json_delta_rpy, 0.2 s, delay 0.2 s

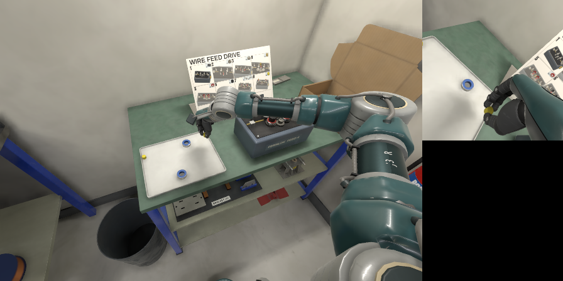R 588 -182 954, -1 0 -100, 98 18 -1, 7, tips 15 33 124, 24 54 126, 6 56 125, -10 42 56, -22 41 51. Camera 128 -33 1442, 63 -24 -74, -36 -93 0

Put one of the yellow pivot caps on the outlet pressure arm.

{"arm": {"position": {"x": -0.1, "y": -39.8, "z": 21.5}, "rotation": {"roll": 0.1, "pitch": -0.1, "yaw": -0.2}, "grip": 0.00}}
